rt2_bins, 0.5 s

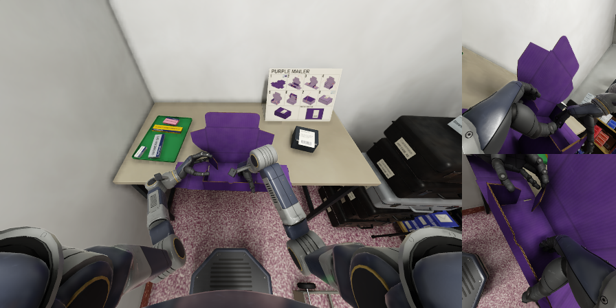R 432 -69 840, -26 -13 -96, 86 42 -29, 96, tips 15 -12 123, 21 105 124, 4 103 127, -13 106 122, -28 103 103. L 489 103 882, -7 -99 -9, -95 9 -31, 67, tips 27 -9 125, 21 -91 126, 6 -92 125, -5 -97 121, -27 -92 108. Base. Head 0 52. Camera 104 -1 1459, 62 0 -79, 0 -100 0

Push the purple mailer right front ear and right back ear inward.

0 119 95 143 161 66 131 39 128 136 129 128 120 129 128 124 127 128 123 128 128 121 132 128 128 128 128 128 128 61 128 128 128 128 128 128 128 128 128 128 128 128 128 128 128 128 128 128 128 128
